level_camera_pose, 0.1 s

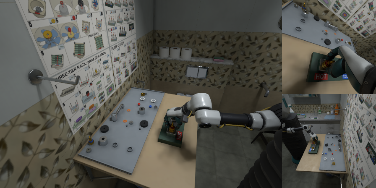R 143 554 525, -1 100 0, -75 -1 66, 24, tips 6 27 123, 25 66 125, 7 68 126, -10 43 56, -22 42 51. Base. Camera 638, -2 55 84, 100 3 0
R536639381499600500425499566024t500500500i500500500m500500500r500500500l500500500 B500500500

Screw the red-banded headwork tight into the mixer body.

R536639381499600500425499566036t508494501i500506500m499504499r500498506l500498505
